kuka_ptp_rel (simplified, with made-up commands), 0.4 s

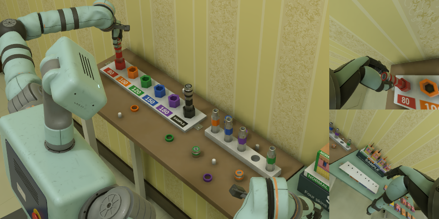R joints 129 134 -83 118 139 -106 46, 317 -470 329, 0 0 -100, 100 0 0, 81, tips 13 -10 103, 18 89 104, 3 90 105. L joints 44 97 -38 96 87 -83 95, 500 552 123, 0 0 -100, -65 -76 0, 22, tips 13 -22 105, 20 -57 106, 6 -56 106. Torso joints 225. Base. Camera -212 -875 1237, 39 63 -67, 82 -57 -5

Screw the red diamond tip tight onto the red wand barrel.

L: PTP_REL {A1 -5.99, A2 4.19, A3 2.30, A4 -1.70, A5 4.83, A6 18.89, A7 -29.13}
L: GRIP(4.8)
L: SET_thumb({thumb_x 1.1, thumb_y -10.0, thumb_z -4.3})
L: SET_index({index_x -0.8, index_y 4.4, index_z -1.7})
L: SET_middle({middle_x -1.1, middle_y 2.3, middle_z -2.3})
